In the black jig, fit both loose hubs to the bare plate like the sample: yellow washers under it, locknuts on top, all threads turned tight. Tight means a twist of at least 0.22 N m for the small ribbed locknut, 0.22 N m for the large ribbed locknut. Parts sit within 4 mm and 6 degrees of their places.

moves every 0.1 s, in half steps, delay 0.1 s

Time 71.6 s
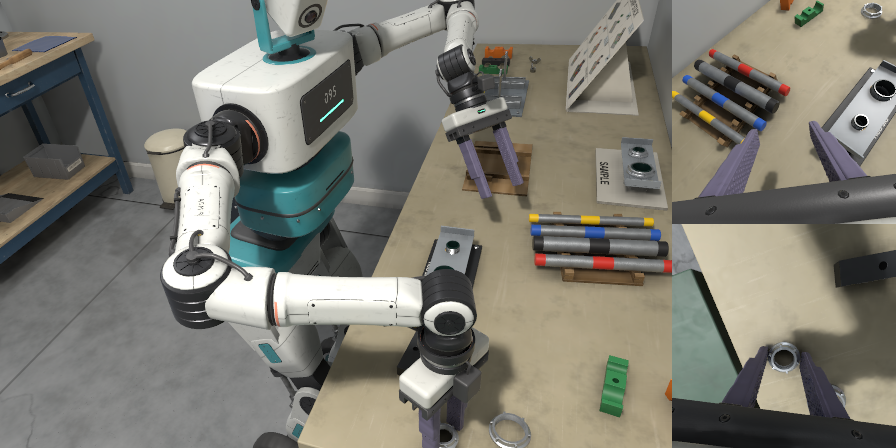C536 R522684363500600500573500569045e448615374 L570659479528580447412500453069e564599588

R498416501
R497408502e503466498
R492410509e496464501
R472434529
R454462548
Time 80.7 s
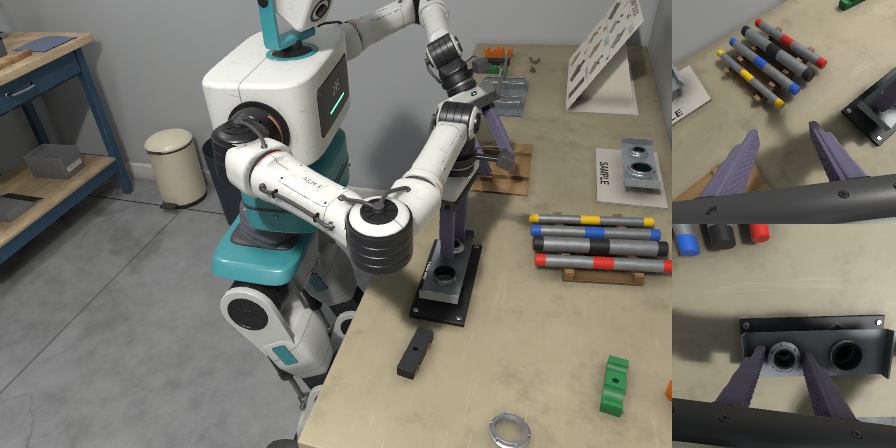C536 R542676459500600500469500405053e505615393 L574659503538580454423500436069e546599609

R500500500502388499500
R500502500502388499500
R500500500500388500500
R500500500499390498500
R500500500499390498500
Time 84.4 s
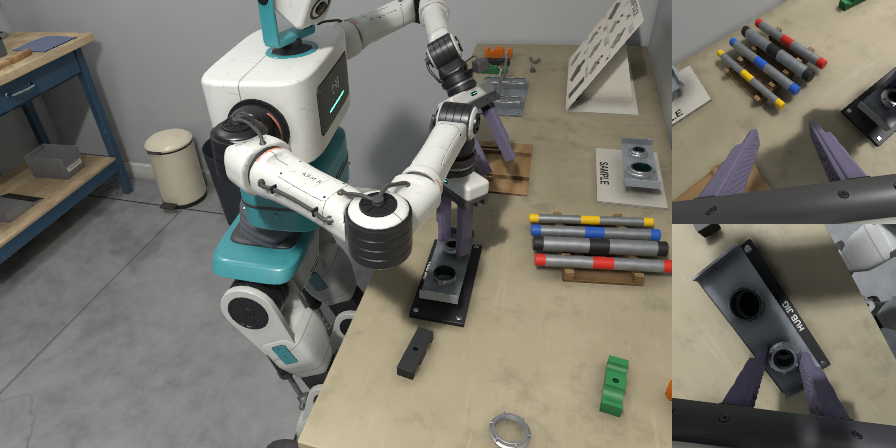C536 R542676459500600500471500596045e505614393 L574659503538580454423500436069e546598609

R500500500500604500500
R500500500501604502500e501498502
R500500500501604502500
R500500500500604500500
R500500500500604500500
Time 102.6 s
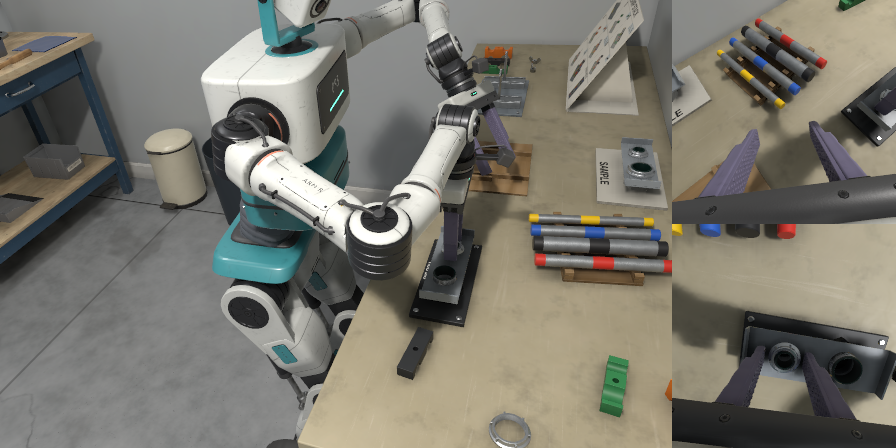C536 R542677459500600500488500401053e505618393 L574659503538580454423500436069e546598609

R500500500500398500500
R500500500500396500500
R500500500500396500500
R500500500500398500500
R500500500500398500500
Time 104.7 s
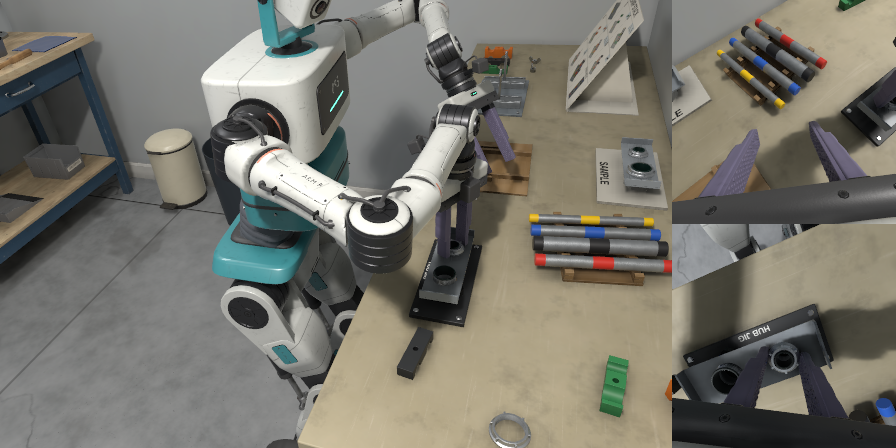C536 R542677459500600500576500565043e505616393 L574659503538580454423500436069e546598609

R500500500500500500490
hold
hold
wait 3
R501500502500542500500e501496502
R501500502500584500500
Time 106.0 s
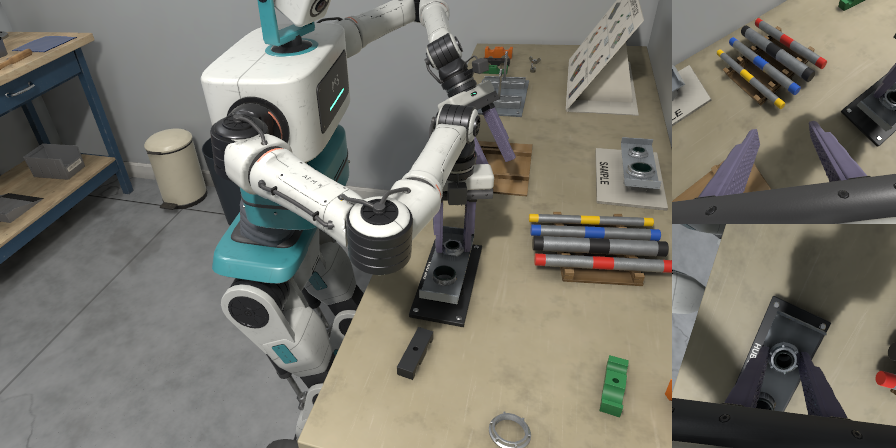C536 R542677459500600500597500475042e505617393 L574659503538580454423500436069e546598609

R500500500500600500500
R500500500500600500500
R500500500500600500500
R500500500500602500500
R500500500500602500500
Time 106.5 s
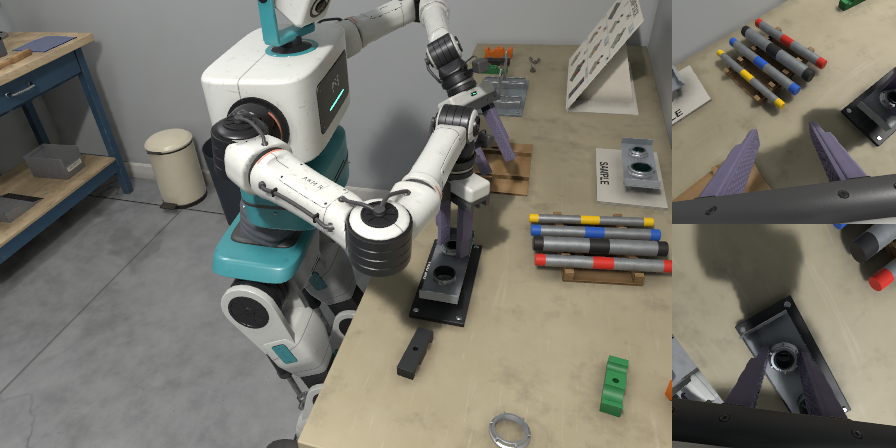C536 R542677459500600500537500407042e505618394 L574659503538580454423500436069e546598609

R500500500500600500500e501502502
R500500500500600500500
R500500500500600500500
R500500500500600500500
R501500502500600500500
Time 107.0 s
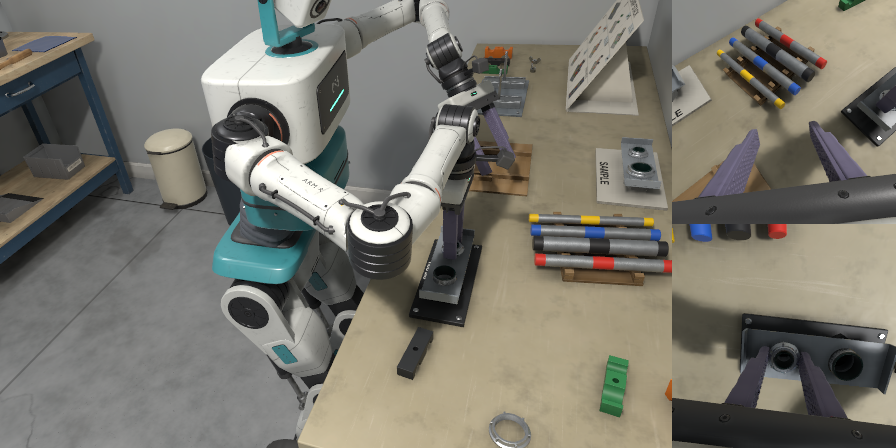C536 R542678459500600500446500416042e505619394 L574659503538580454423500436069e546598609

R501500502500598500500e500502500
R501500502502584499500
R501500502502568499500
R501500502502560499500
R501500502502556499500
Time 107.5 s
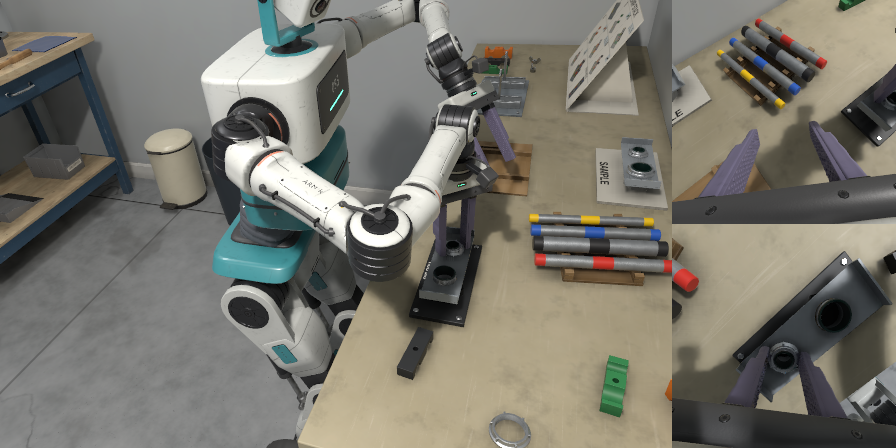C536 R542678459500600500403500477042e505620394 L574659503538580454423500436069e546598609

R500500500500540500500
R502500499500518500490
R500500500500506500490
R500500500500504500490
hold
hold
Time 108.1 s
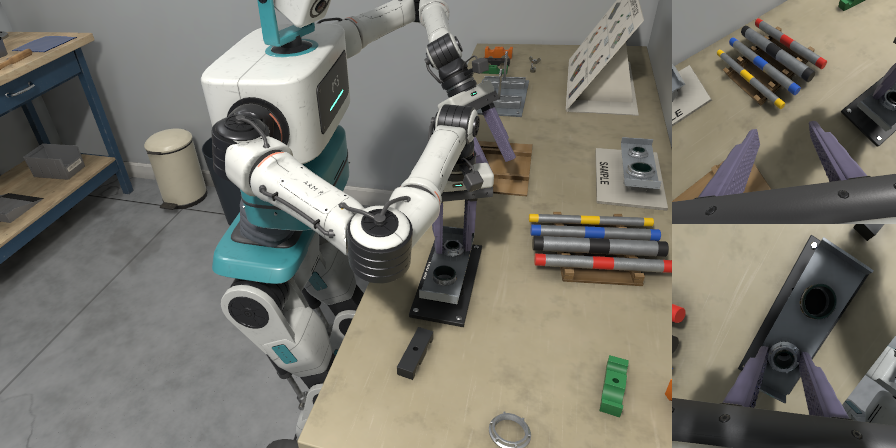C536 R542678459500600500400500497044e505620394 L574659503538580454423500436069e546598609

hold
hold
R500500500500504500510
R500500500500504500509
hold
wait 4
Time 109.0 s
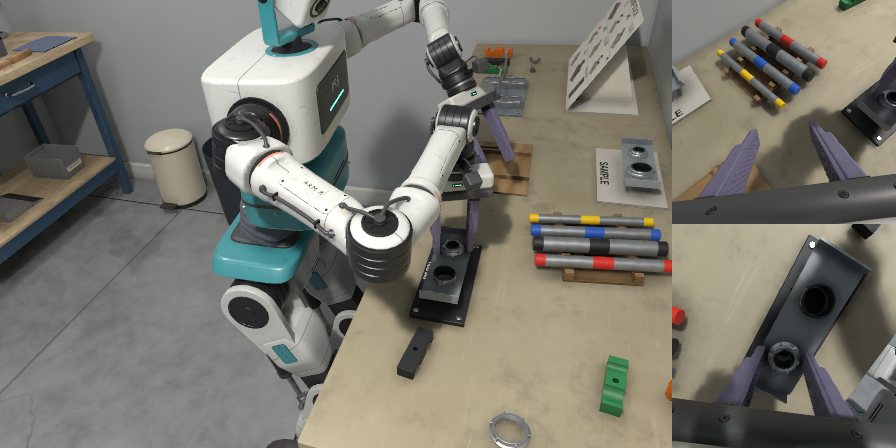C536 R542678459500600500400500499053e505620394 L574659503538580454423500436069e546598609

hold
R500476500
R501454494500496500520
R502450473500472500500
R504462449500448500500
R503480435500434500500
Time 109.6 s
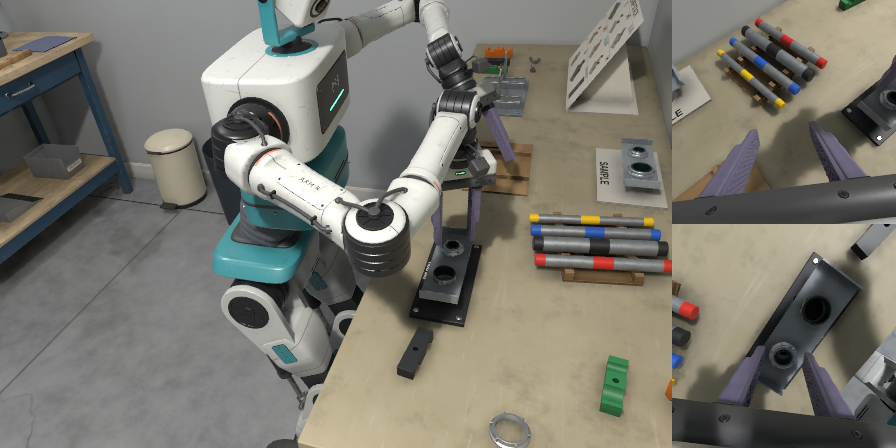C536 R542668453500600500402500479053e502616391 L574659503538580454423500436069e546598609

R504494431500426500500
R505500428500422500500
R504500426500422500500
R504500426500424500500
R505500428498424501500
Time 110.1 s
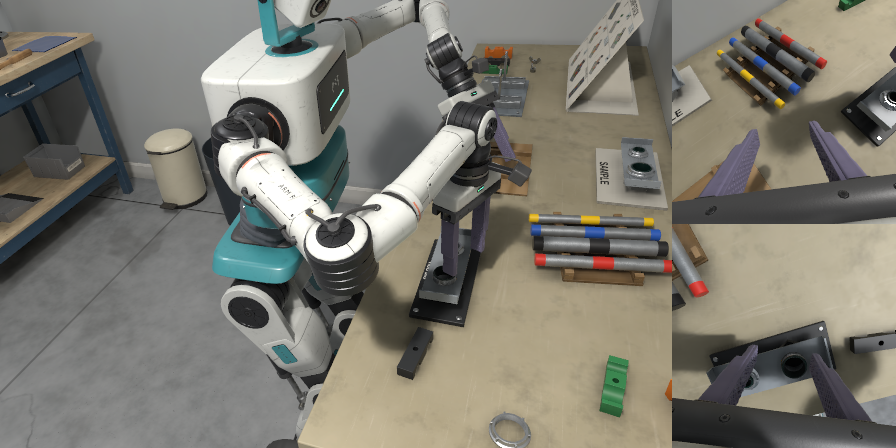C536 R543667433500600501439501421073e490615382 L574659503538580454423500436069e546598609

R505500428497422500500
R505502428499422498500
R503502429500422500500
R505500428500422500500
R505500428500422500500
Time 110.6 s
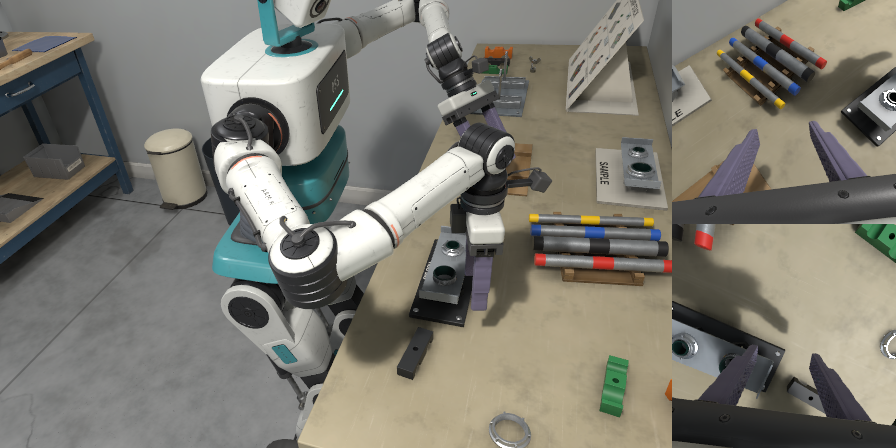C536 R544667414500600501508501400073e480614377 L574659503538580454423500436069e546598609

R504500426499424498500
R504500426499424498500
R505500428499422498500
R505500428500422500500e482490493
R504500426500422500500
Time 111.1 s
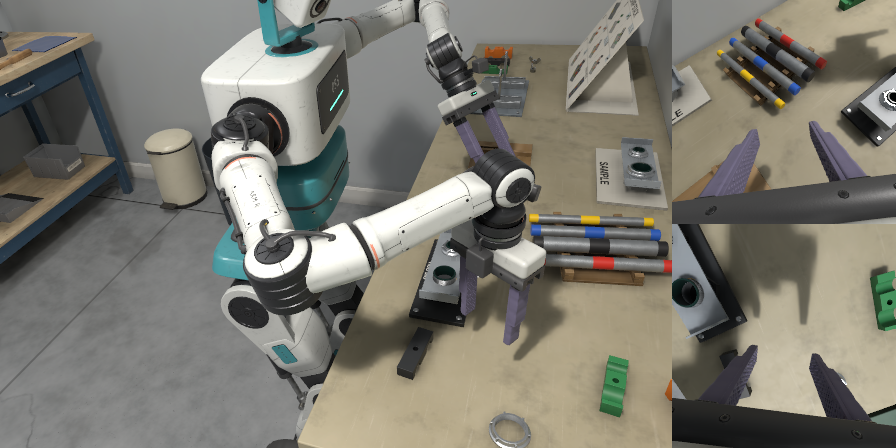C536 R545668394500600501572501430073e474613375 L574659503538580454423500436069e546598609

R505500428499422498500
R505500428499422498500
R505500428497422500500
R505500428497422500500
R503502429500424500500
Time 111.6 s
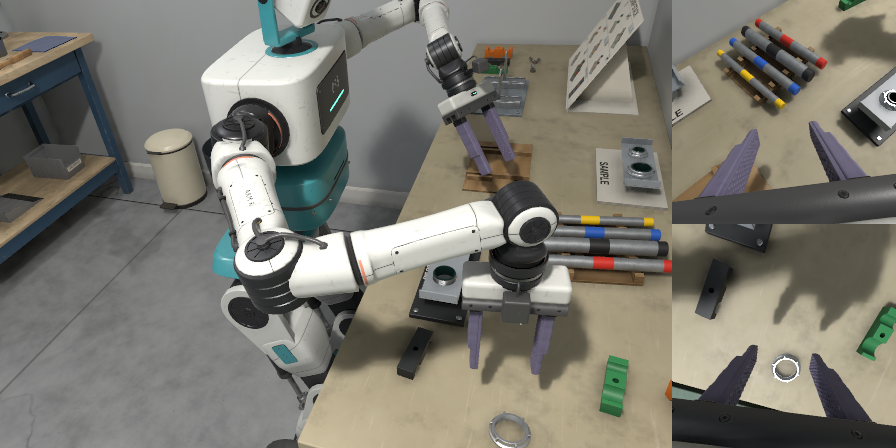C536 R546668374500600500600500496073e472612374 L574659503538580454423500436069e546598609

R504508434500428500500
R504526456499452498500
R501542482497478500500
R499532496
hold
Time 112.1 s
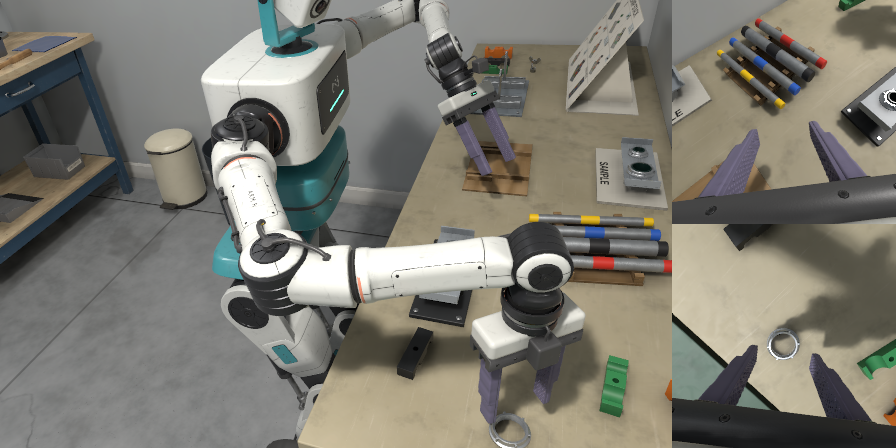C536 R547674364500600500595500532073e473613375 L574659503538580454423500436069e546598609

R500500500
hold
R500502500e500512500
R500518500e500516500
R498538501
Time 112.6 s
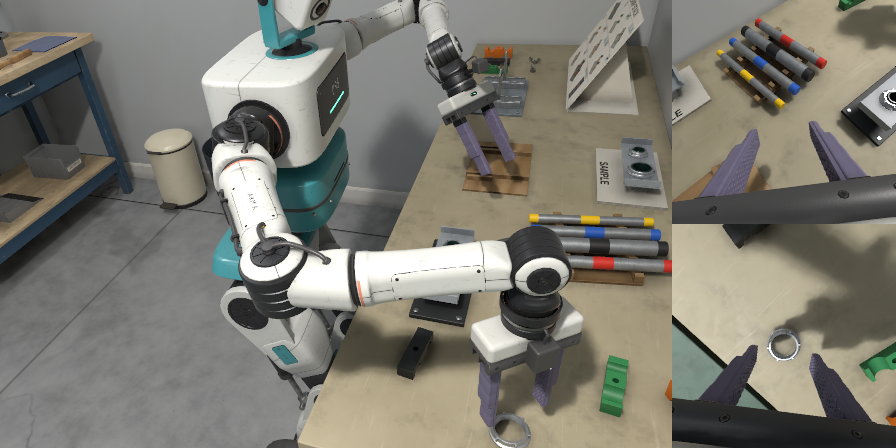C536 R547676364500600500595500532073e473615375 L574659503538580454423500436069e546599609

R498548501
R497550500
R500542500
R500532500
R500518500
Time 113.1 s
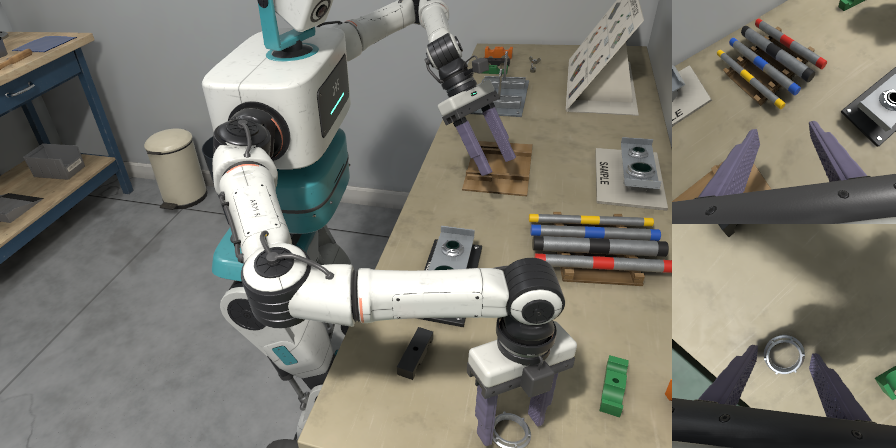C536 R547687364500600500595500532073e472619375 L574659503538580454423500436069e546599609

hold
hold
R500498500502500499460
R500500500502500499460
R500500500500500500460
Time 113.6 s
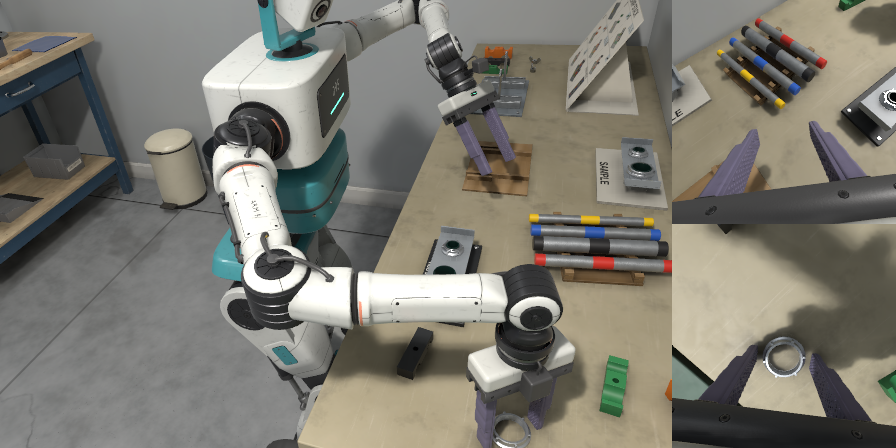C536 R547688364500600501595500532073e472619375 L574659503538580454423500436069e546599609

hold
R500500500500500500460
R500500500500500500490
R500500500500500500490
R500500500500500500490
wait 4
R500474500
R500448500
R499420508500496500500
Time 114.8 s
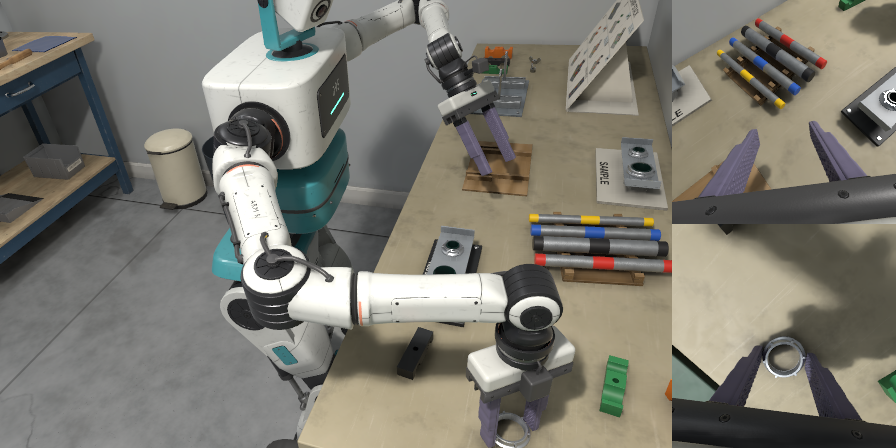C536 R547685364500600500595500532060e472618375 L574659503538580454423500436069e546599609

R496408521500486500500
R492424552500464500500
R487456584500442500500
R482482605500430503500
R481494609501426502500
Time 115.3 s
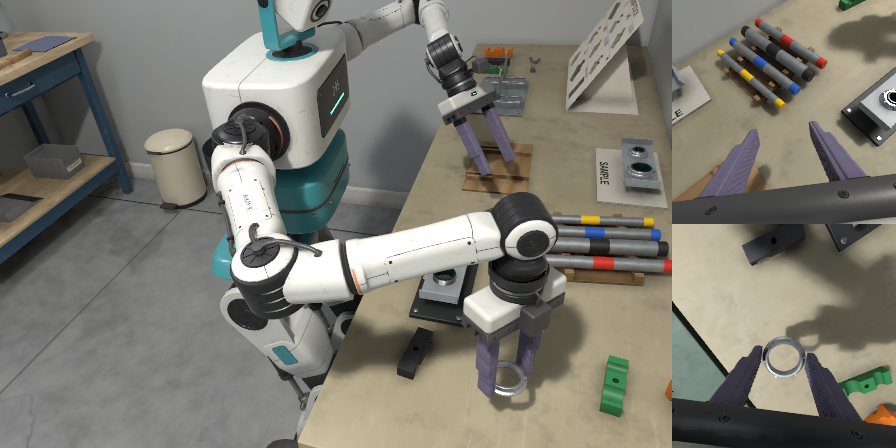C536 R544667378501600500580500560060e470613374 L574659503538580454423500436069e546599609

R482500610501424502500
R482502610501424502500
R483502612501424502500e522498506
R483502612503424500500
R482500610503424500500
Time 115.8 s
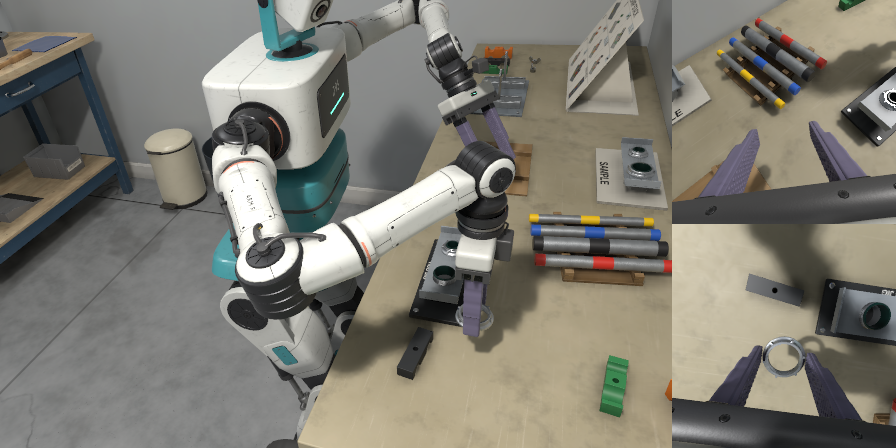C536 R540667408500600499520501598060e475614375 L574659503538580454423500436069e546599609

R482500610501424502500
R483500609501426502500
R484504603501430502500
R488522570500452500500
R495536532502478499500
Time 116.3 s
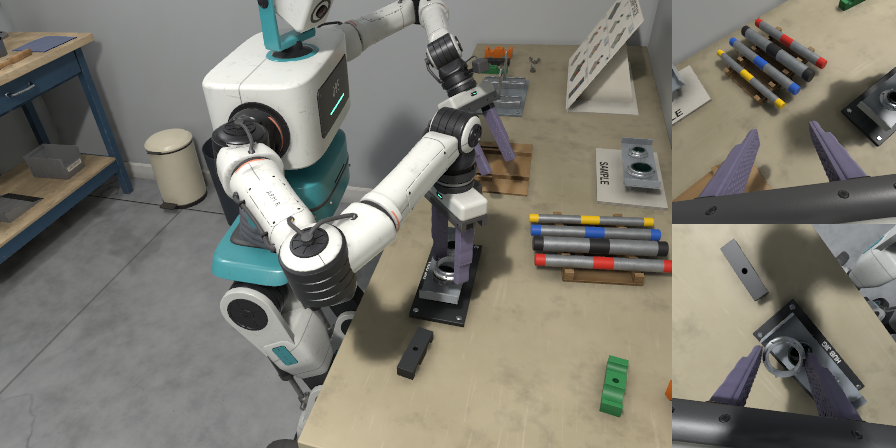C536 R535668436500600499454500589060e488616381 L574659503538580454423500436069e546599609

R499528508503494500500
hold
hold
hold
R500500500
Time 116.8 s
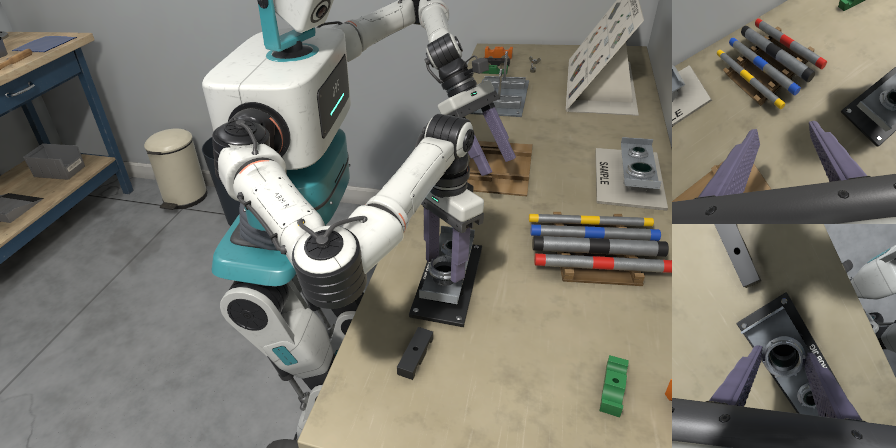C536 R535672439500600500449500586060e488618381 L574659503538580454423500436069e546599609

hold
R500502500
R500506500
R502512499
R500516500
R500514500
hold
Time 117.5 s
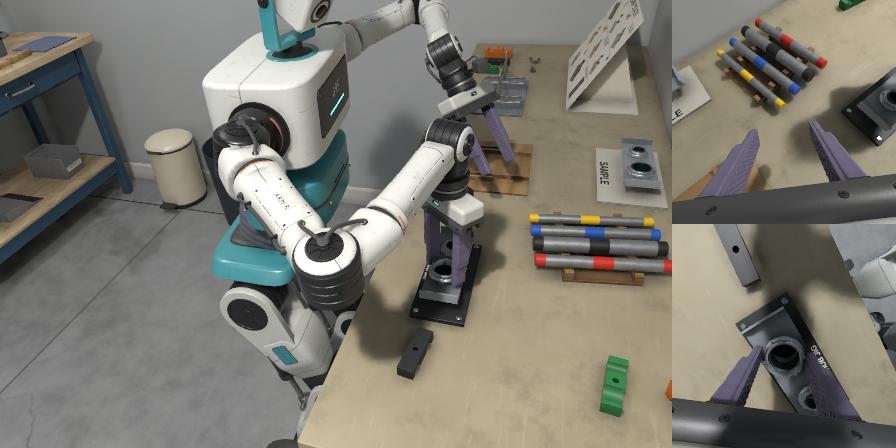C536 R535675439500600500449500586060e488619381 L574659503538580454423500436069e546599609

hold
hold
R500502500500542500500
R500502500500586500500
R502502499500602500500e500494500
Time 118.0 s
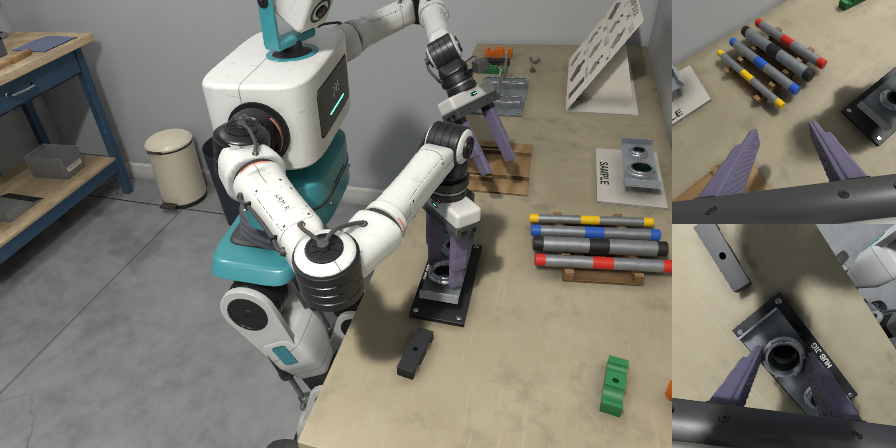C536 R535675439500600500478500598060e488619381 L574659503538580454423500436069e546599609

R502502499500604500500
R502502499500604500500
R500502500500604500500
R500502500500604500500
R499502498500604500500
